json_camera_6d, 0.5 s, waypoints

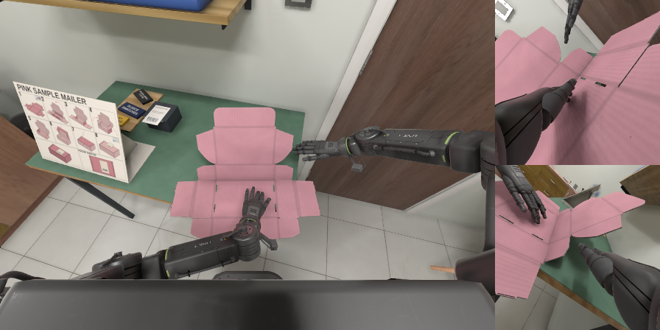R 251 -10 721, -13 50 86, -92 -38 8, 25, tips 47 87 63, 22 121 81, 3 128 86, -15 121 82, -34 104 70. L 29 167 687, -2 32 95, -24 92 -31, 9, tips 47 -87 63, 21 -108 93, 7 -109 102, -14 -118 86, -34 -103 72. Base. Head 0 56. Camera 1437, 0 -55 -83
{"right": {"position": [0.251, -0.010, 0.721], "rotation": [-0.368, 0.778, -0.509, -0.920, -0.383, 0.080], "gripper": 0.025, "thumb": [0.047, 0.087, 0.063], "index": [0.022, 0.121, 0.081], "middle": [0.003, 0.128, 0.086], "ring": [-0.015, 0.121, 0.082], "little": [-0.034, 0.104, 0.070]}, "left": {"position": [0.029, 0.167, 0.687], "rotation": [0.972, 0.229, -0.055, -0.235, 0.920, -0.312], "gripper": 0.009, "thumb": [0.047, -0.087, 0.063], "index": [0.021, -0.108, 0.093], "middle": [0.007, -0.109, 0.102], "ring": [-0.014, -0.118, 0.086], "little": [-0.034, -0.103, 0.072]}, "base": [0.000, 0.000, 0.000], "head": [0.001, 0.980]}

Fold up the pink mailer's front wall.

{"right": {"position": [0.256, 0.067, 0.692], "rotation": [-0.250, 0.833, -0.493, -0.956, -0.292, -0.008], "gripper": 0.025, "thumb": [0.046, 0.087, 0.063], "index": [0.023, 0.120, 0.081], "middle": [0.004, 0.128, 0.086], "ring": [-0.015, 0.121, 0.082], "little": [-0.033, 0.105, 0.070]}, "left": {"position": [-0.002, 0.219, 0.629], "rotation": [0.867, 0.424, -0.262, -0.465, 0.877, -0.119], "gripper": 0.025, "thumb": [0.046, -0.087, 0.063], "index": [0.023, -0.121, 0.081], "middle": [0.003, -0.128, 0.086], "ring": [-0.015, -0.121, 0.082], "little": [-0.034, -0.103, 0.072]}, "base": [0.000, 0.000, 0.000], "head": [0.000, 0.980]}
